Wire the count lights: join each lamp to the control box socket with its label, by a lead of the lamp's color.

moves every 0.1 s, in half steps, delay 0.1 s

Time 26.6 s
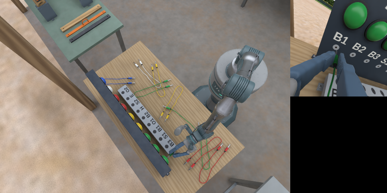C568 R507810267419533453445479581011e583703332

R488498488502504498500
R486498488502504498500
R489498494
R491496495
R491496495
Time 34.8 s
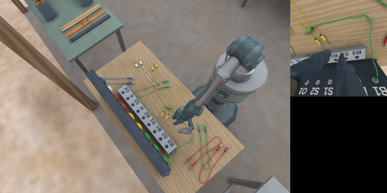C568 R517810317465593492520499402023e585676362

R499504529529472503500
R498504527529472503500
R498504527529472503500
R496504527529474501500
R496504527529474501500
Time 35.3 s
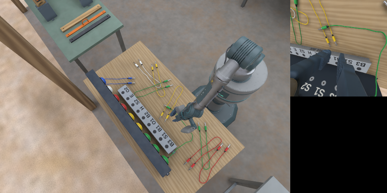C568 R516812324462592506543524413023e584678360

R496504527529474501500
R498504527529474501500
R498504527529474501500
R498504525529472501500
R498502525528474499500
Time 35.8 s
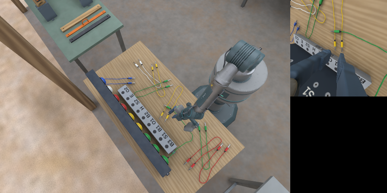C568 R515813330459589519560542432023e584680358

R498502525530474499500
R496504527530474499500
R496504527530474499500
R496504525530476499500
R498504525530476497500
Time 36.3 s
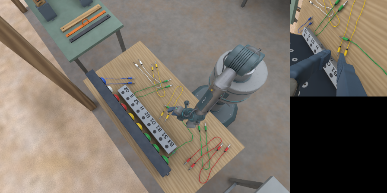C568 R514815337453582532574557465023e582683353

R498504525530476497500
R498502525532476497500
R498504525532476497500
R498504523532476497500
R498504523532476497500
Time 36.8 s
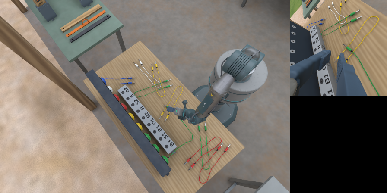C568 R513816343447573543580559499023e580687349

R498504525532478497500
R496504525532478497500
R496504523532478497500
R497506521532478495500
R497506521532478495500
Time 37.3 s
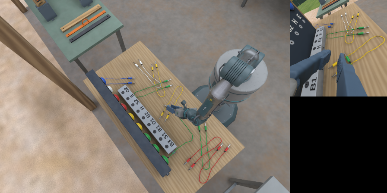C568 R512818348439561550579552532023e578692345

R498506523532478495500
R497504519528482495500
R500502510
hold
hold
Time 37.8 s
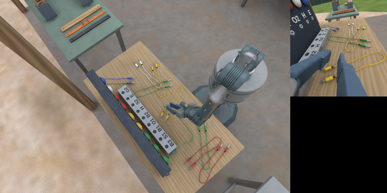C568 R511819352434553553575540552023e576696342

hold
hold
hold
R500500502
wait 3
R501502508514492498500
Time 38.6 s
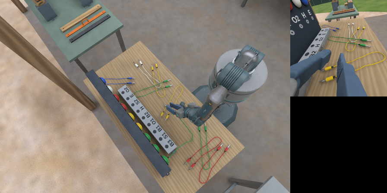C568 R511820352434553553575541552023e576697342

R499506516528484495500
R497512521534480494500
R497512521533478493500
R497518521533480493500
R497524519533480493500
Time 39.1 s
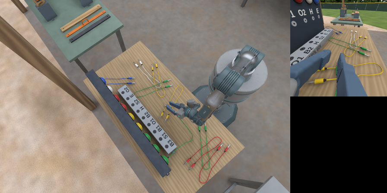C568 R510822356428543555567522571023e574702339

R498532512529482493500
R500538510525486494500
R501542506517490495500
R501542504510494496500
R502530502504498497500
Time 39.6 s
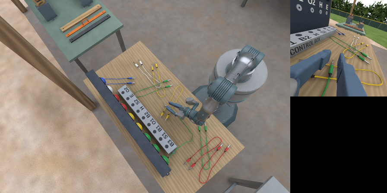C568 R509833358424535554558501582023e568717334

R502518502
R502508500
R500504502
hold
R500500502
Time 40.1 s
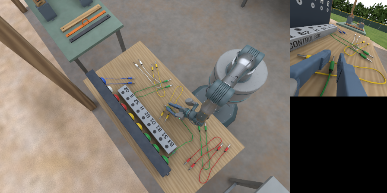C568 R509836358424536554558500582023e568719333

hold
hold
hold
R502504498500498500500
R503512495500494500500
R501522496
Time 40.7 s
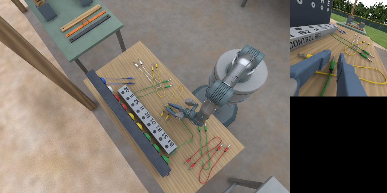C568 R510838357423536553556500583023e567721332

R502526500
R500526502
R502520502
R500512502
R500508502
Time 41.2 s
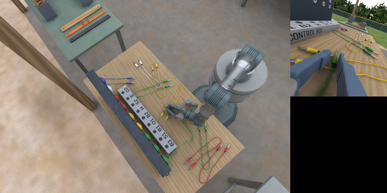C568 R510844357422535552556500583023e566727330

R500502502
hold
hold
R500502502500500498477
hold
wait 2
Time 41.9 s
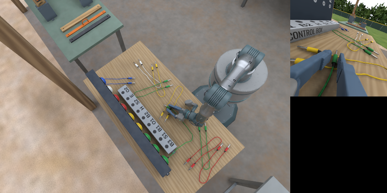C568 R510844357422535552556500583012e566727330

hold
hold
hold
hold
R500478502498500498500
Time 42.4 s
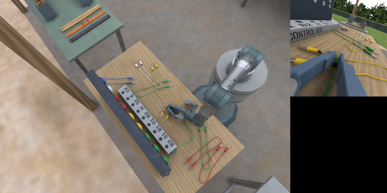C568 R510844357422535552556500583011e566727330

R500454500495502497500
R502434500485510496500
R502432500477518494500
R497442494472520490500
R494454489472522488500
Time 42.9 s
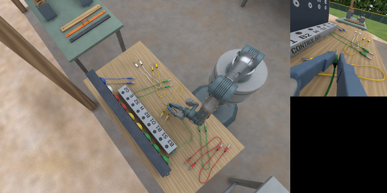C568 R509830356430547554564508577011e570708338

R491464483470522489500
R491466479470522489500
R488470478470520489500
R486472474470520489500
R485474470468520491500
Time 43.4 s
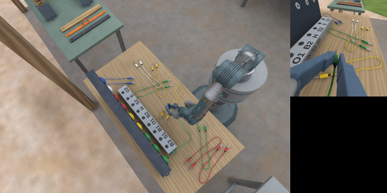C568 R507823351444565551577518561011e573696346

R485474470470522491500
R485476468470520489500
R482478466470520489500
R482480466468520489500
R482480466470522489500
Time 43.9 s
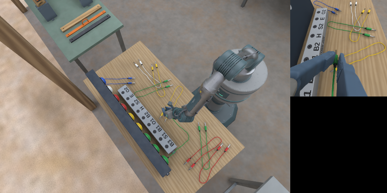C568 R502817342461584539590524537011e573689355

R482480466470520489500
R482480464470520491500
R482482464468520491500
R482482462470522489500
R482482462470522489500
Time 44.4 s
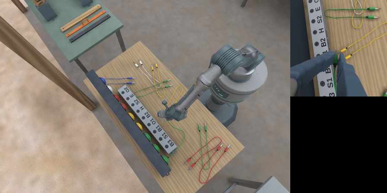C568 R497813332476595521597522513011e570688360

R482482462470520489500
R482482462468520491500
R482484462468520491500
R482484462470522489500
R479486461470520489500
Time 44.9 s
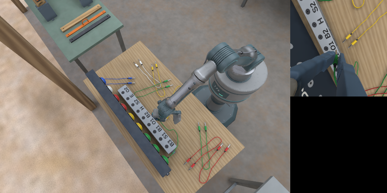C568 R492810323486599501599514492011e567689363

R479488459470520489500
R479492459468520491500
R479500461468522491500
R482512464470522491500
R488530474472518490500
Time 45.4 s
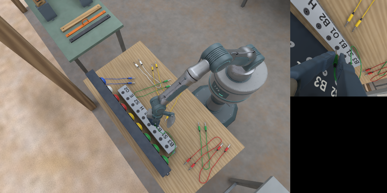C568 R486809312494596474595498469011e560694366

R493544483477514494500
R499548494485510496500
R502544500
R502530500
R504518499500500500500
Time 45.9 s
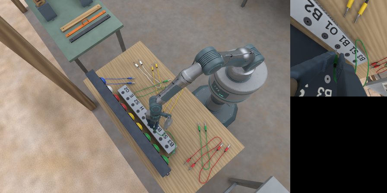C568 R484820310495593464592491463011e555701366

R504506499
R504502501
R502500502
hold
hold
hold
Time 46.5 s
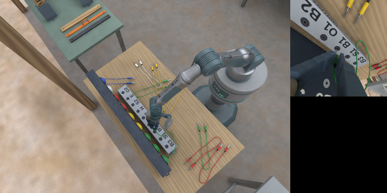C568 R485822310495593464592490463011e554701366

hold
hold
R504496499
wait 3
R505506493496500501500
R506514489494500499500
R507518491
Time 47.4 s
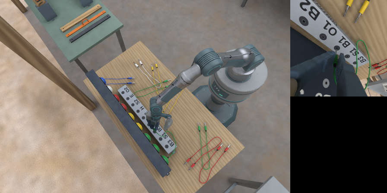C568 R485823308495592462592490463011e554702365

R505514495
R504510499
R502508502
R502510502
R502510500
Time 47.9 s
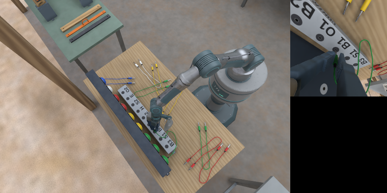C568 R485827308496592461592489463011e553704365

hold
hold
hold
R504506499
R504514499
R504518499
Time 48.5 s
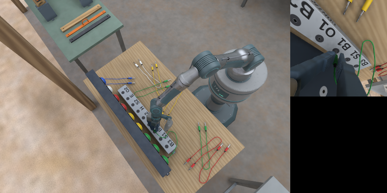C568 R485829308495592462592489463011e552706364

R504518501502500498500
R504522501
R504522499
R504524499
R506526501
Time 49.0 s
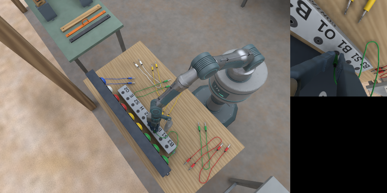C568 R485832308495592461592489463011e551708364

R506526501
R506524499
R506520499
R506520499
hold
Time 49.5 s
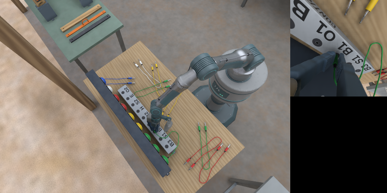C568 R485834308495592461592489463011e550709363

hold
R506510499
R506504499500500498500
R506498499
R506494499500500500500
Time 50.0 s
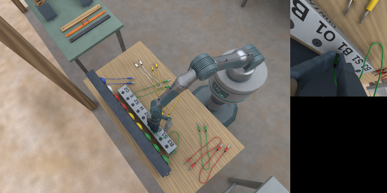C568 R485834308495592461592489463011e550709363

hold
hold
hold
R506494499500500498512
hold
hold
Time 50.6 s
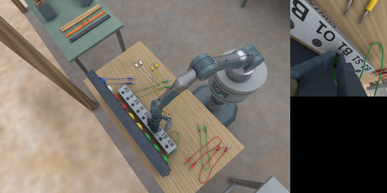C568 R485834308495592462592489463015e551708363

hold
hold
hold
R503492504
R505480507
R508464513498502500500
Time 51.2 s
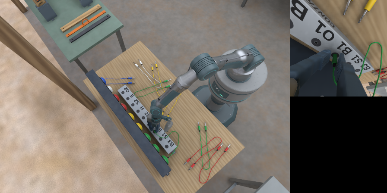C568 R486833308496592461592489463023e551707364

R507448519496508499500
R506446521493516495500
R505454517490524487500
R506468511489528482500
R504476510487532480500
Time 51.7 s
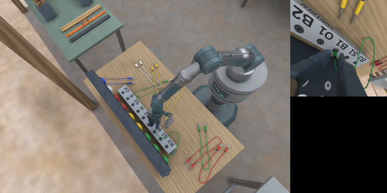C568 R487822312495590457586481452023e554699370

R506480509487532480500
R506478509487530480500
R504478510487530480500
R506482511486530478500
R506484513486530478500
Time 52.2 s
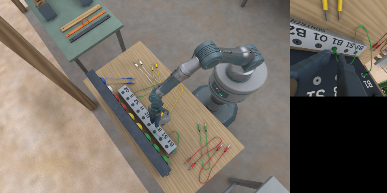C568 R487817315498585447564461434023e554697374

R507484515486528478500
R507486515486528478500
R509490515486530478500
R509492515486530478500
R509492517488528476500
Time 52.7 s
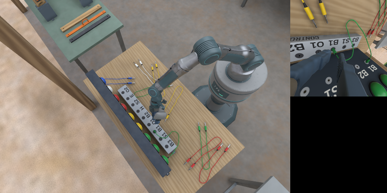C568 R488814318499578438535442426023e553696379

R507494517488528476500
R507496515486528476500
R509498517486528476500
R507500517488526476500
R507500517488526476500
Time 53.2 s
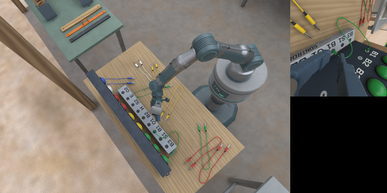C568 R490814323498571429501429429023e551696384

R507500517488528476500
R509500515486528476500
R509500515486526476500
R507504517486526476500
R507502515486526474500
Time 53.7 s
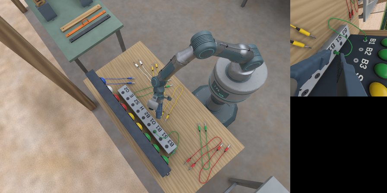C568 R491814327495563422469425442023e550698388

R507502515488528474500
R507502515488526476500
R507504515486526476500
R507504517486526474500
R507504517486526474500
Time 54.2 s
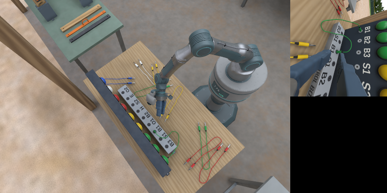C568 R492816331489554417440429462023e548700392

R507504515486526476500
R507506515486526476500
R505506515486526476500
R505506515486526474500
R507506515484526474500
